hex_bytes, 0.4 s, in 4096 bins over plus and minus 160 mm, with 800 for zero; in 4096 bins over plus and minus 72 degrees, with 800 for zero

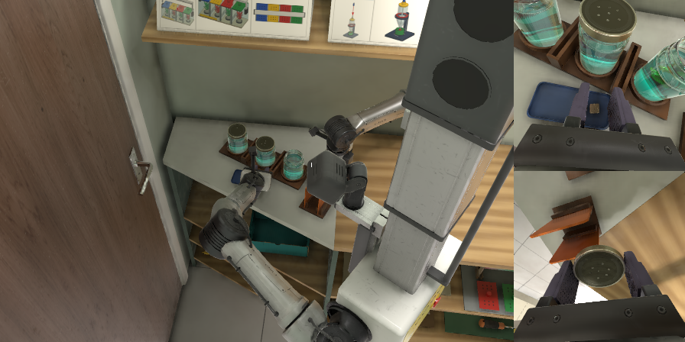R 204 1378 1062, 0 100 0, 60 0 80, 65. L -32 1485 1132, 19 57 80, 97 1 -24, 29. Base. Camera 1540, -2 79 61, 100 3 0

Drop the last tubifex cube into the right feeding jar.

8008008008008008006997177F68AD80F7FF7F5BDF800800800
